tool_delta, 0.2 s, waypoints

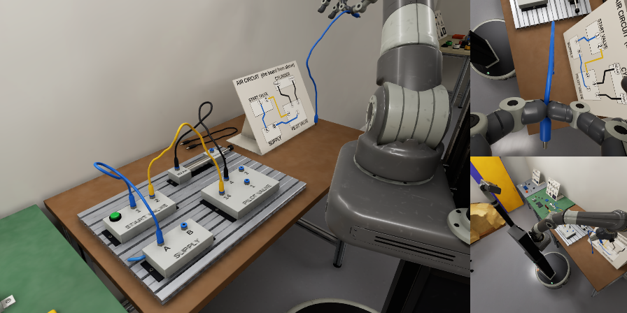R 377 99 1124, -31 93 -21, -54 1 84, 0, tips 0 -14 158, 30 95 176, 0 7 161, -30 95 176. Base. Camera 590, 0 50 87, 100 1 0

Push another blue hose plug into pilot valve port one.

R500500500t500515490i500501500m500476483r500500500 B494500500
